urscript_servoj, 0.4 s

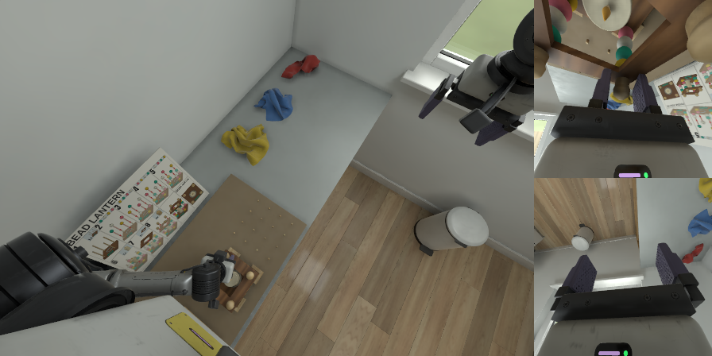R joints 97 23 -86 75 95 -98 53, 611 -109 1448, 0 0 -100, 0 100 0, 94. L joints -27 31 -47 123 -22 -78 77, 155 170 984, 34 13 -93, -34 94 0, 36. Torso joints 745. Base. Camera 207 32 1789, 31 21 -92, 56 -83 0
servoj([1.7003, 0.3938, -1.5012, 1.3161, 1.6568, -1.7157, 0.9325]) # right
rq_move(0) # right
servoj([-0.4693, 0.5359, -0.8120, 2.1458, -0.3788, -1.3593, 1.3466]) # left
rq_move(157) # left
set_torso([0.745])
set_base([0.000, 0.000, 0.0000])

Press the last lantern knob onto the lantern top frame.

servoj([-0.4846, 0.5799, -0.7794, 2.2513, -0.3418, -1.4178, 1.3163]) # left
